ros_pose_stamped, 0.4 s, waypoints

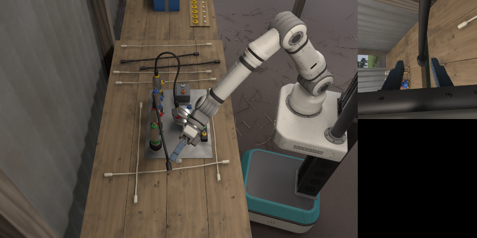R 529 532 1078, 33 85 -42, 17 -49 -86, 47. Base. Camera 337 1122 2057, 18 -61 -77, -96 -28 0
pose: {position: {x: 0.5288, y: 0.5316, z: 1.0779}, orientation: {x: -0.842, y: 0.012, z: -0.187, w: 0.506}}
gripper: {position: 0.0466}
base: {forward: 0.0000, left: 0.0000, turn_left: 0.000}

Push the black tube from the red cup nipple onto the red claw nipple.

pose: {position: {x: 0.5370, y: 0.5506, z: 1.0592}, orientation: {x: -0.843, y: 0.011, z: -0.187, w: 0.504}}
base: {forward: 0.0002, left: 0.0000, turn_left: 0.000}
